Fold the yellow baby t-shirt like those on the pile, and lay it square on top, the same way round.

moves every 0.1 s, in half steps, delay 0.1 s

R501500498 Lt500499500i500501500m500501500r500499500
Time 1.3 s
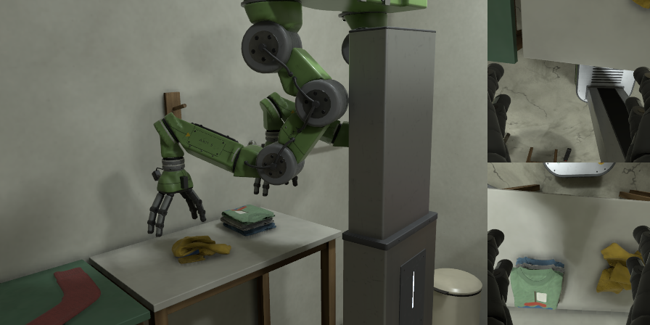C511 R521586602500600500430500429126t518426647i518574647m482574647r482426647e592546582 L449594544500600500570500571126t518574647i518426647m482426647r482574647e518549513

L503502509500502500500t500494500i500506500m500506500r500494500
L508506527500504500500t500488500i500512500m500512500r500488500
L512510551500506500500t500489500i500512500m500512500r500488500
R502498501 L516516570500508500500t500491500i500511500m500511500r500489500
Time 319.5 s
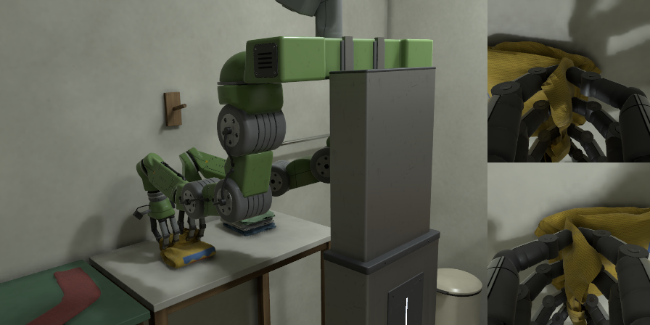C511 R449628611493599490558496419000t519498640i518513646m482510645r482493643e522575582 L431628598511599504441504581000t519504641i518489646m482491644r482507643e470575533

R512482489 L511482488
R517472482500498500500 L517472482
R520468477 L520468477
R521464476 L521464476
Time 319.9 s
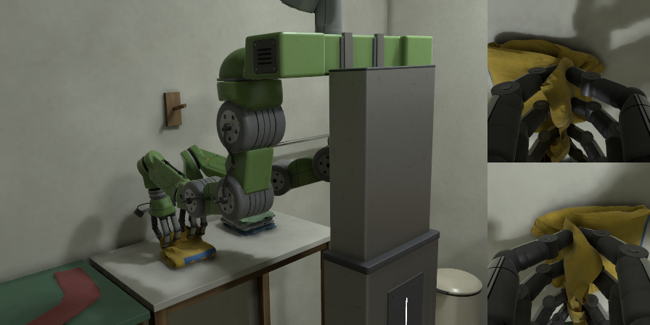C511 R451626609493599490559496419000t519498640i518513646m482510645r482493643e524574580 L433625596511599504441503581000t519504641i518489646m482491644r482507643e472573531

R524468475 L522468474
R522472474 L522472474
R523474472 L523476472
R523474472 L523476472
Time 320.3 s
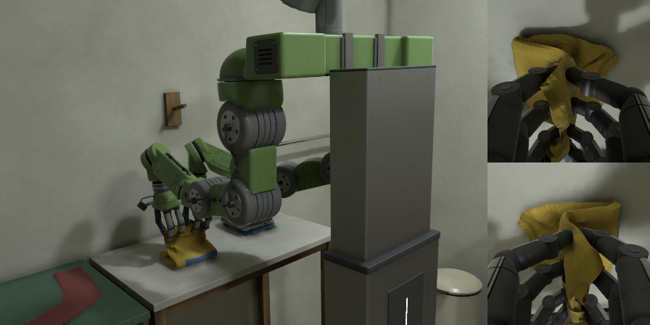C511 R455619604493599490559497419000t519498640i518513646m482510645r482493643e528575577 L437619591511599504441503581000t519504641i518489646m482491644r482507643e475572527

R525476473 L525476473
R526480472 L526478472
R527484470 L526484469
R526490469 L526490469
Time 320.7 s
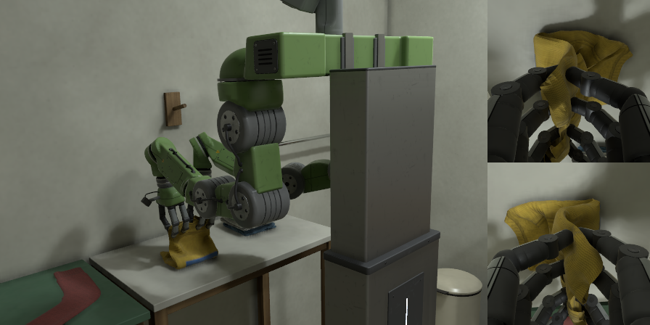C511 R460614598493599490559497419000t519498640i518513646m482510645r482493643e532575574 L442614585511599505441503581000t519504641i518489646m482491644r482507643e479571521

R526494469 L526494469
R522496474 L524496475
R518496481 L518498481
R509498489 L511498488
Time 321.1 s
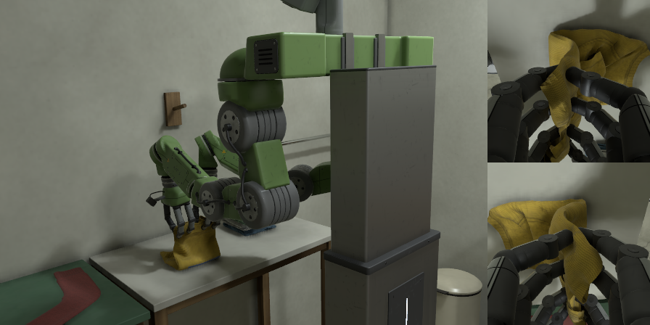C511 R465613592493599490559496419000t519498640i518513646m482510645r482493643e537577570 L447612579511599505441503581000t519504641i518489646m482491644r482507643e484571515

R505500496
hold
hold
hold
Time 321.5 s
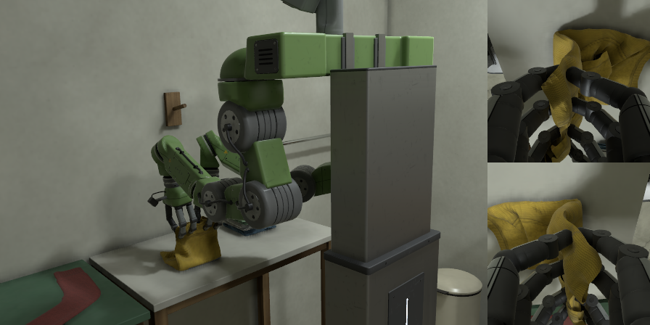C511 R466612590493599490559496419000t519498640i518513646m482510645r482493643e538577569 L448612577511599504441503581000t519504641i518489646m482491644r482507643e484571514

R498500503 L499500504
R493502510 L493504510
R488506518 L486506517
R483510522 L483508522499500502500
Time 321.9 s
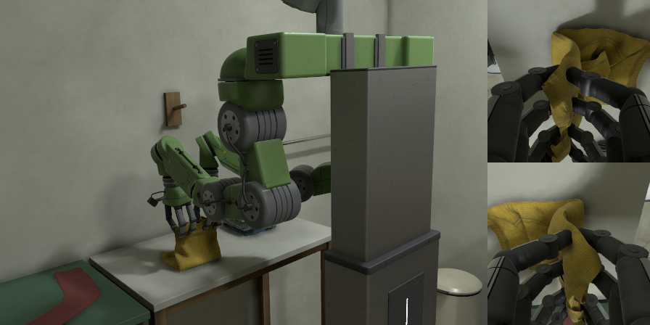C511 R465613591493599490559496419000t519498640i518513646m482510645r482493643e537577570 L448613578511599504441503581000t519504641i518489646m482491644r482507643e484571515

R482508524 L482508524
R482508524 L482508524
R483510522502500501500 L483510522
R483514522 L483516522
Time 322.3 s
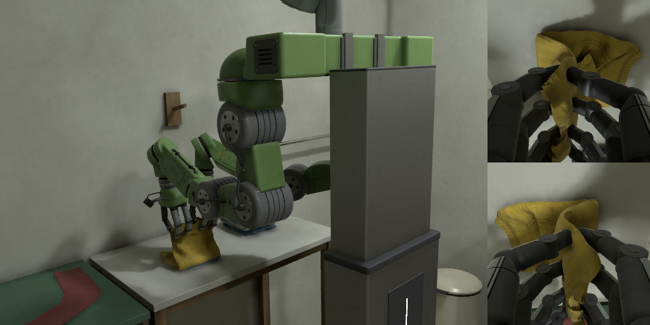C511 R461615596494599490559496419000t519498640i518513646m482510645r482493643e533576573 L443615583511599503441504581000t519504641i518489646m482491644r482507643e480571520

R483520522 L483522522500500500500
R483526522 L483524522
R486528522 L484526521
R488528518 L486528517
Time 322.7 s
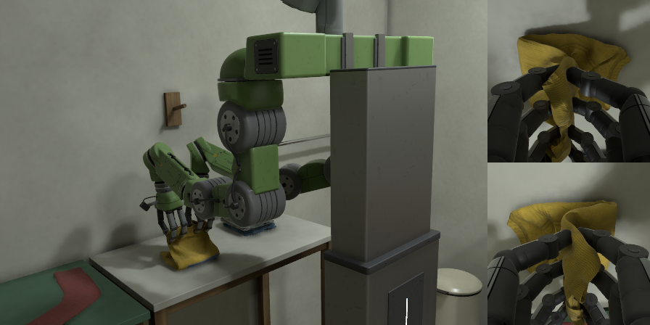C511 R457619601494599490559496420000t519498640i518513646m482510645r482493643e529576576 L439620588512599503441505581000t519504641i518489646m482491644r482507643e476572525

R490528515 L490528515
R492526512 L492526512
R494520508 L494520508
R497516505 L497516505
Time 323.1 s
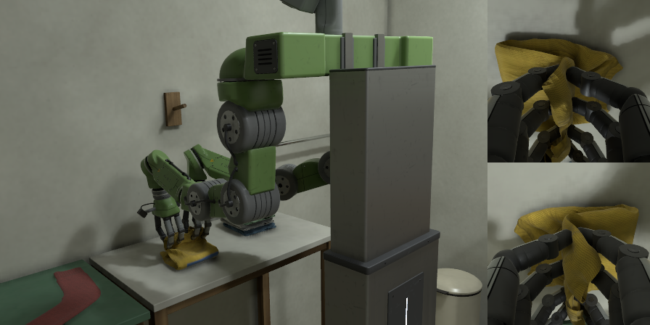C511 R454626605493599490559496419000t519498640i518513646m482510645r482493643e527577578 L436626592512599503441505581000t519504641i518489646m482491644r482507643e474574528

Re496484502
L502500501
R503498499 L503498499
hold
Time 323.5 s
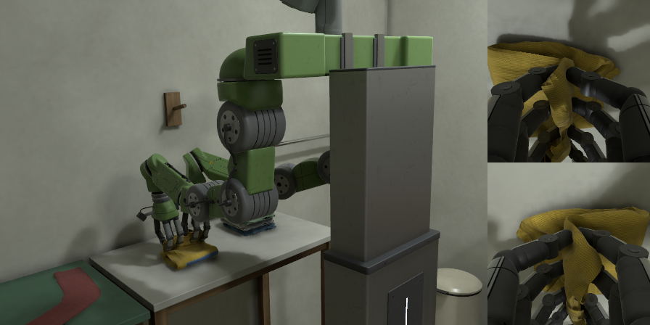C511 R453628606493599490559496419000t519498640i518513646m482510645r482493643e526576578 L435628593511599503441504581000t519504641i518489646m482491644r482507643e474575529

hold
hold
Rm500462474r500534477 L500498500t500481489i500541471m500536476
R502500501t500511495i500468481m500471483r500525486 L499498502t500488494i500532480m500528484r500475486
R498500503t500497502i500487494m500490496r500507498 L499500502t500501502i500512494m500509497r500494498
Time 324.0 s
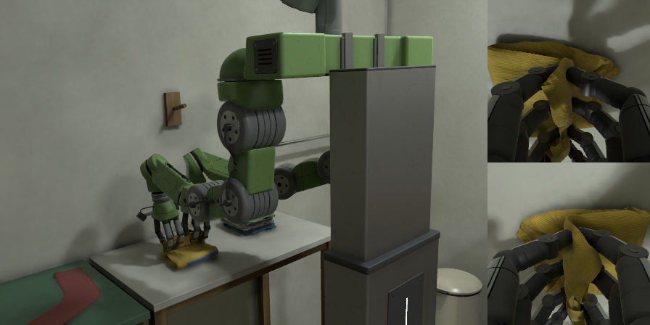C511 R453628606493599491559497419000t519498640i518513646m482510645r482493643e526576578 L435628593511599503441504581000t519504641i518489646m482490644r482507643e474575529

R497500505t500487506i500502500m500504501r500492503 L501500503502500501500t500511505i500497500m500495502r500508503
R498500503t500485506i500504500m500506501r500490503 L499500504t500513505i500494500m500493502r500510503
R499500504t500487504i500507501m500507501r500490503 L498500503t499512504m500493502r500510503
R498500506t500490501i500510501m500510501r500489502 L497500505t500510501i500490500m500490501r500511501
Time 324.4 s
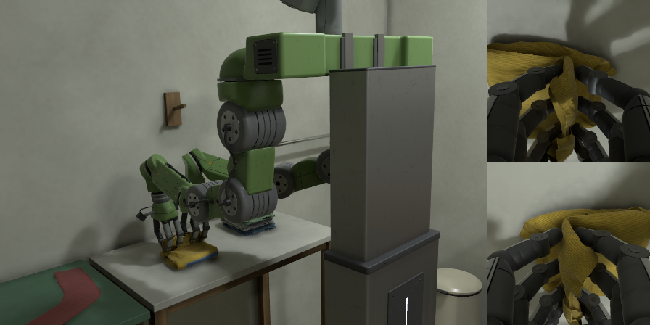C511 R452629607493599491559496419013t519485646i518514646m482514646r482486646e526576579 L434629594511599504441503581013t519515646i518486646m482486646r482514646e473575529

R497498508t500491500i500510501m500510501r500490501 L496498507t500509500i500490500m500490500r500510500
R494496508m500507500r500493500 L497496508r500507500
R494496508t500497500i500504500 L494496508t500503500
R494496508 L494496508
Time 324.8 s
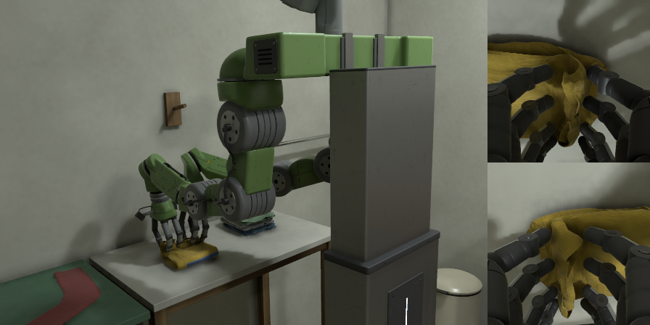C511 R451628609493599491559497419033t519475647i518524647m482524647r482475647e524575580 L433628596511599504441503581033t519525647i518476646m482476647r482525646e472575531

R495496511t500498500i500503500m500503500r500498500 L494496508t500502500i500497500m500497500r500503500
R492494512t500493500i500508500m500508500r500492500 L493494510t500508500i500492500m500492500r500508500
R493496510t500493500m500508500 L492494512
R492494512 L491494513
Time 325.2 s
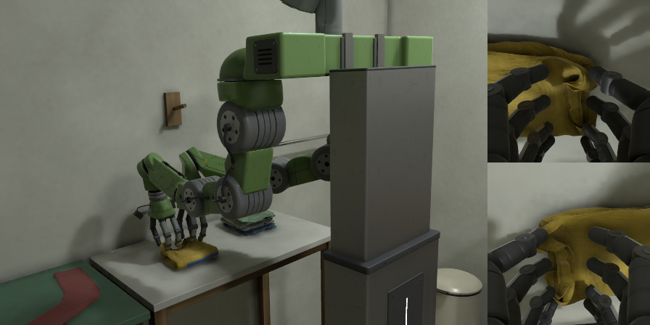C511 R449628611493599491559496419043t519470647i518529647m482529647r482471647e522573582 L431628598511599504441503581043t519530647i518470647m482470647r482529647e470573533

R491492513 L491494513
R491494513 L491494513
R491494513 L491492513
R495494511 L493494510
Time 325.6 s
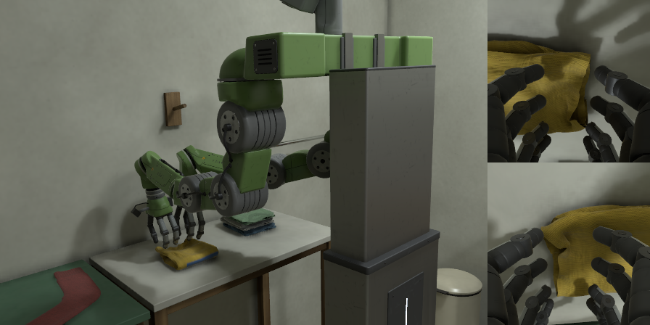C511 R447627614493599491559496419050t519467647i518533647m482533647r482467647e520570584 L429627601511599504441504581050t519533647i518467646m482467647r482533647e468571536

R497494508 L496496507
hold
hold
hold
R501498498
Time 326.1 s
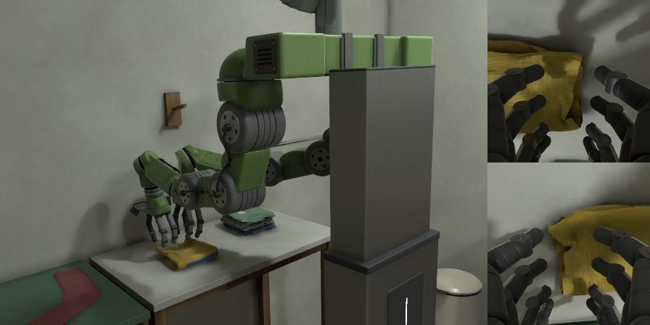C511 R446626616493599491559496419050t519467647i518533647m482533647r482467647e518568585 L428627602511599504441503581050t519533647i518467646m482467647r482533647e467570538

L503498499
R503504499 L503502499
R503512499497500498500 L503512499497500498500
R503520499495500497500 L503520499495500497500
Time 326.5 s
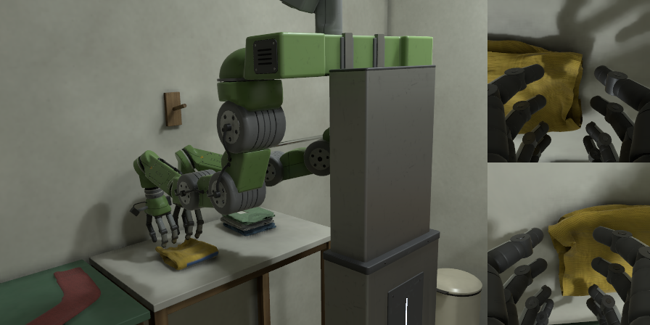C511 R445627616493599490559496419050t519467647i518533647m482533647r482467647e518568585 L428627602511599504441504581050t519533647i518467646m482467647r482533647e467570538

R502522501497500498500 L502522501495500497500
R503524499497500498500 L502522501497500498500
R503522499497500498500 L503520499497500498500
R503516499497500498500 L504516498497500498500
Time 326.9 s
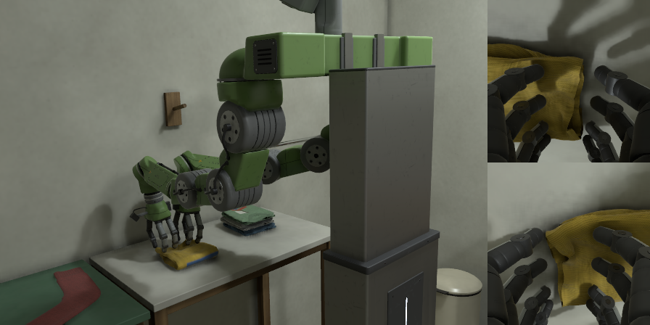C511 R445633616496599487559492420050t519467647i518533647m482533647r482467647e516567586 L428632603514599500441508581050t519533647i518467646m482467647r482533647e465569540

hold
L501500498
hold
hold
hold
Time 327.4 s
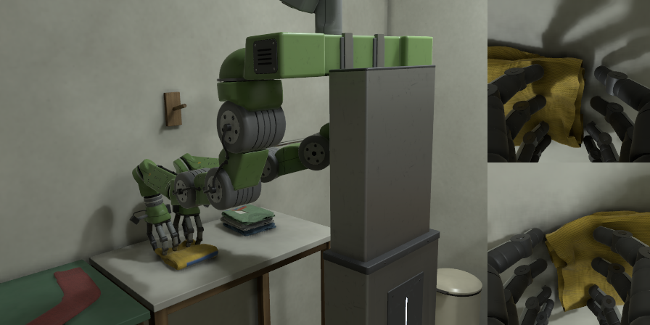C511 R445634616497599486559490420050t519467647i518533647m482533647r482467647e515565587 L428634603515599499441510580050t519533647i518467646m482467647r482533647e465569541

hold
R504496498
hold
hold
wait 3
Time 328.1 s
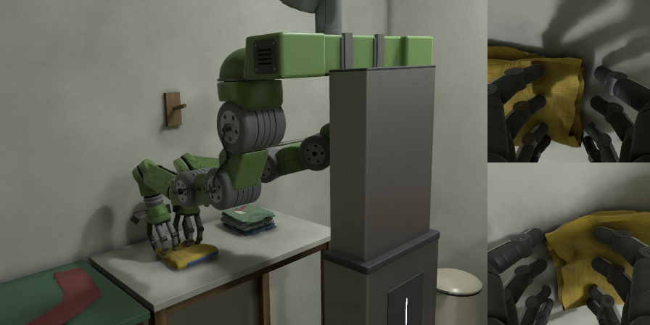C511 R445634616497599486559491420050t519467647i518533647m482533647r482467647e515566587 L428634603514599499441510580050t519533647i518467646m482467647r482533647e465569541

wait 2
R502502497 L503502499
R502506497 L504506498
R504506498 L504508498
R503504499 L503508499
